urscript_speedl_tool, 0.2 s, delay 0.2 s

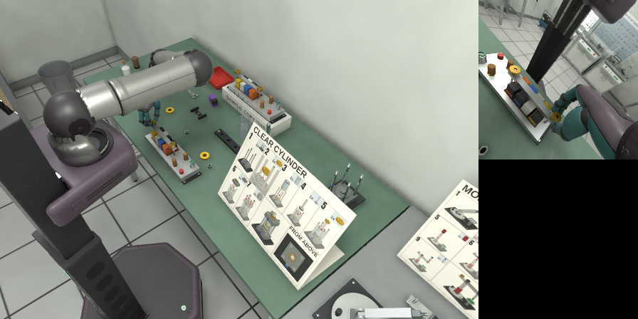R -334 918 1001, 0 100 -5, -56 -4 -83, 16, tips 12 29 124, 24 58 125, 6 62 125, -10 43 56, -22 42 51. Base. Camera 1009, 0 75 66, 100 0 0

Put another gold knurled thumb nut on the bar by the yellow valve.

speedl(in_tool([0.000, 0.000, 0.000, 0.00, 0.00, 0.00]), a=5)
rq_move(252)
set_thumb([0.006, 0.002, 0.001])
set_index([0.000, 0.000, 0.000])
set_middle([-0.002, -0.008, -0.003])
set_ring([0.000, 0.000, 0.000])
set_little([0.000, 0.000, 0.000])
set_base([0.000, 0.000, 0.00])
